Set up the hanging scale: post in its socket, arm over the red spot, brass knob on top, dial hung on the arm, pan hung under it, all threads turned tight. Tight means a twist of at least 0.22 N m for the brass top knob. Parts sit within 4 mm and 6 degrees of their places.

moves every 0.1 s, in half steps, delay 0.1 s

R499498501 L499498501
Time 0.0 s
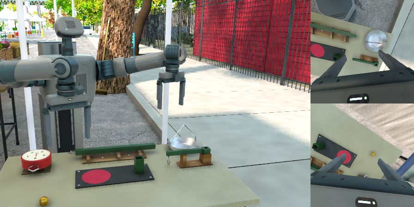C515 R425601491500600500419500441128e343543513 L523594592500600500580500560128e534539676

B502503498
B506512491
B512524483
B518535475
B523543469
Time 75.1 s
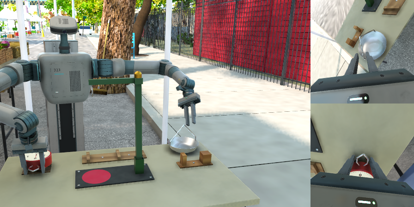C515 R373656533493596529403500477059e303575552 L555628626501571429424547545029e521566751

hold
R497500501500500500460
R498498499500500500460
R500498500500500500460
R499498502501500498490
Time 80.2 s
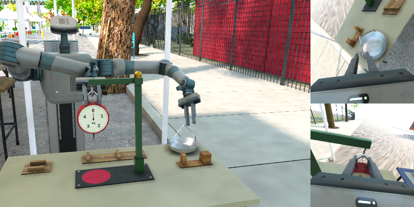C515 R441573525523530408403500476044e347530561 L556628626501571429424547545029e521565751

R498516499
R497512501
hold
hold
hold
R497500501500500500520
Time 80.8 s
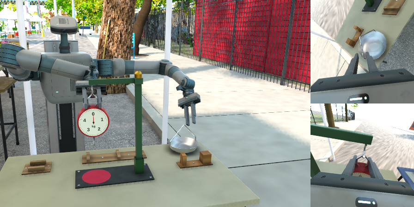C515 R441576524523530408403500476044e347532561 L555628626501571429424547545029e521565751

hold
hold
hold
R496498505
R492492521
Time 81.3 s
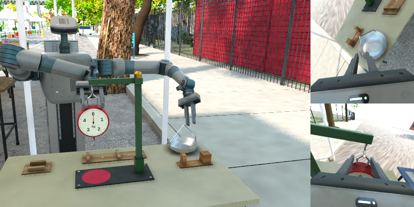C515 R441576524523530408403500476064e347532561 L556628626501571429424547545029e521565751

R487486540
R481478561e511456521
R476472574e516426536
R464470578e512410543
R448470570e497414537 L498498499
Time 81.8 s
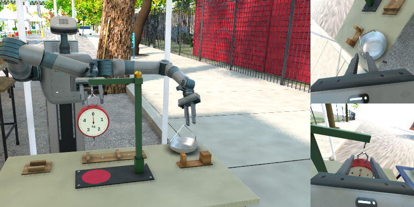C515 R438572536524530408403500475064e349522565 L556628626501571429424547545029e521566751

R417480539e460436517 L497506490
R389490505 L497518480
R367500478 L496528471
R360504469 L497534463500498500497
R363508468 L498538461
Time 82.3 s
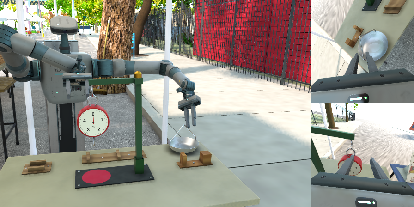C515 R417571538524530408403500475064e333513565 L555632622501571429424547545026e523565747

R372510471 L498540461
R396510476 L499534463498500499500
R421508483 L499528470
R450504490 L499518480
hold
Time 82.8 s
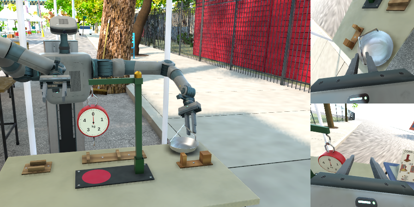C515 R397573533524530408403500475064e313515562 L555639615501570429424547545026e526565739

hold
L497498501500500500474
hold
L497496501
hold
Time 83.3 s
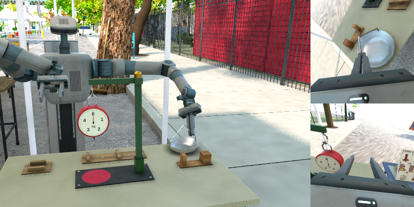C515 R396573533523530408403500476064e312515562 L556640615501570429424547544005e526565739

L497492501
L497476501
L497454501
L494426500
L486406497
L459408483497502501500
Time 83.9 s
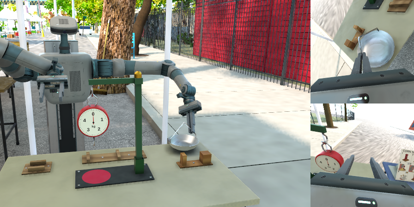C515 R396573533523530408403500476064e312515562 L555633615502570429424547545005e525565741

L430424470497504501500
L401452457498508499500
L381476447500510500500
L370492443500512500500
Re501502498 L366500441499512502500e516488446
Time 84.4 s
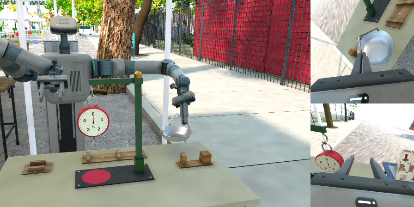C515 R396573533523530408403500476064e312515562 L540622607499570429426547548005e526563738

L366502441499512502500
L365502443499512502500
L365502443499512502500
L363502443499512502500
L363502443499512502500
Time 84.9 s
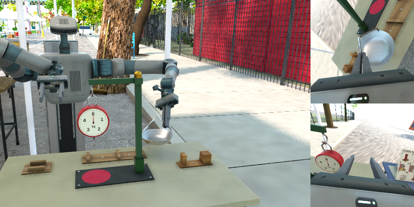C515 R396573533523530408403500476064e312515562 L513623595494570429430547553005e529561724

L363502443499510502500e509490395
L366502441499510502500
L366502441499510502500
L367504438499510502500
L369504434499510502500e493504371
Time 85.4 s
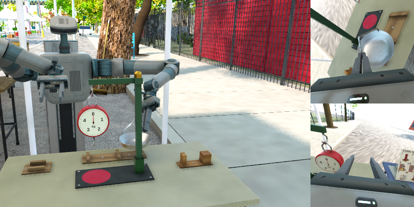C515 R396573533523530408403500476064e312515562 L487624583489571430433547558005e530560703

L375506430500508500500e482506359
L377508424500508500500e478506359
L383510418e465514353
L391512410497504501500e458516354
L399512405
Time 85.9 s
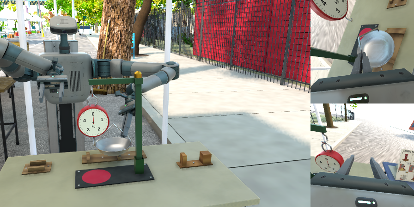C515 R396573533523530408403500476064e312515562 L460627565485571431437547561005e526562674

L408512404
L432508406
L460504412
L485500426e466498438
L500496442
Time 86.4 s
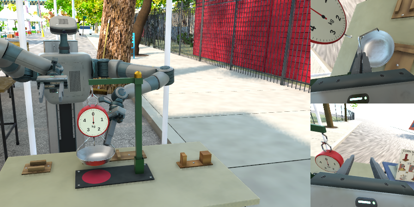C515 R396573533523530408403500476064e312515562 L448629548485570431437547562005e516565653

L505494463
hold
hold
hold
hold
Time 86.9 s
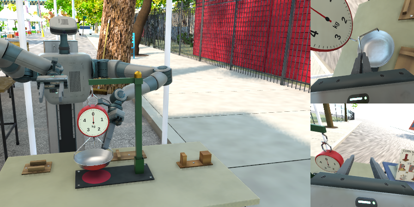C515 R396573533523530408403500476064e312515562 L448629542485570430437547561005e515564650

L499498502
hold
R499498502
L501498503
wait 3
R499498502
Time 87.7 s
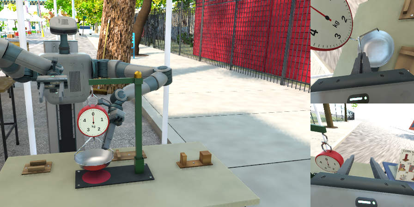C515 R396573533523530408403500476064e312515562 L449630542485570430437547561005e515564650

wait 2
L502498490499500502500
L504498478
L506500468
L507502464501500503500
L506508468
L506512472499498502500
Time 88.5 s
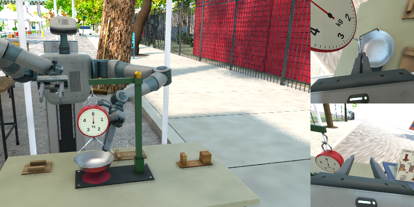C515 R396573533523530408403500476064e312515562 L450630536484570431436546562005e513564647

L503516480
L500520487
L500520494
L499518497
Le496502494
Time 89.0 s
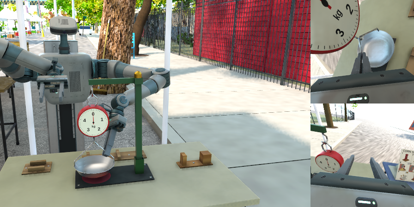C515 R396573533523530408403500476064e312515562 L451635533484570430436546561005e511567646

L499504502
hold
hold
hold
L499502502501500498523
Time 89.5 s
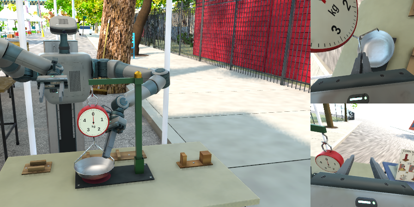C515 R396573533523530408403500476064e312515562 L451635533484570430435546561005e511567645

hold
hold
hold
L501488509500500500503
L502476522
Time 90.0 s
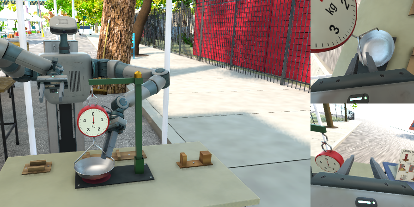C515 R396573533523530408403500476064e312515562 L451636533484570430436546561031e511567645

L508458541500500500509
L511444562
L517436581500500500516
L518438601
L519444614500502500517e545468591
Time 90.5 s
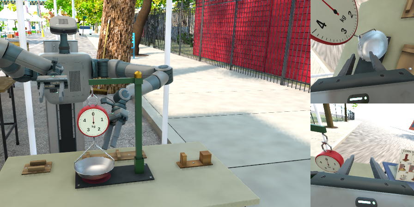C515 R396573533523530408403500476064e312515562 L454626545484570430436546561056e518562656

L519450620e544470600
L518460611500500500507e535474590
L513468590502500501500e529482577
L507478560
R497500501 L503488533
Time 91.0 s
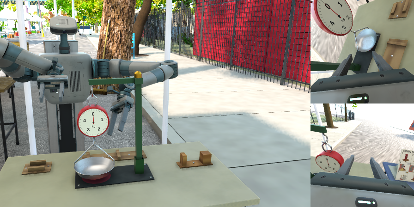C515 R396572533523530408403500476064e312515562 L457618566484570430436546561080e525557674

hold
hold
hold
hold
hold
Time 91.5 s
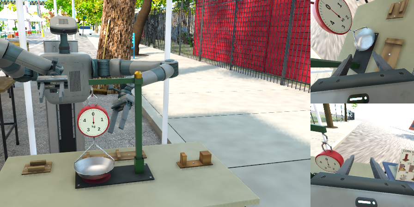C515 R396573533523530408403500476064e312515562 L457617567484570431436546561080e526557675

hold
hold
hold
hold
hold
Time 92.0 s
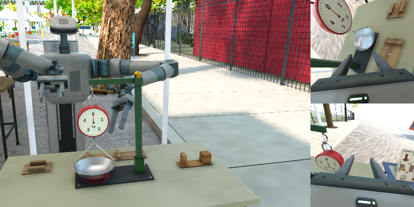C515 R396573533523530408403500476064e312515562 L457617567484570431436546561080e526557675

done
